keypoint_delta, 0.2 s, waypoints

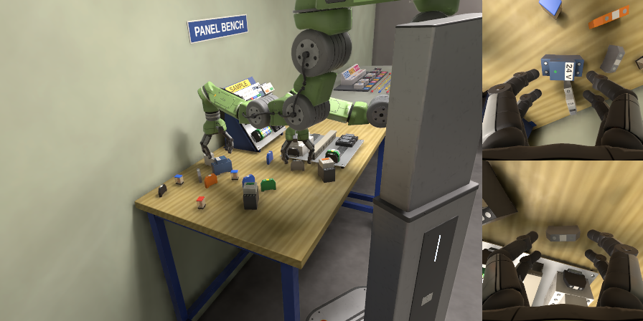R 178 569 1178, 1 100 0, -98 1 22, 76, tips 18 -46 147, 18 47 147, -18 47 147, -18 -46 146. L -153 522 1226, 0 100 0, -92 0 -39, 73, tips 18 44 147, 18 -44 147, -18 -44 146, -18 44 146. Base. Camera 614, -4 42 90, 99 10 0

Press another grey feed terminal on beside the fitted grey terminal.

R500516501480500505518499496t500508500i500488500m500488500r500512500 L500500500504500502496500499t500500500i500500500m500500500r500500500 B500500500
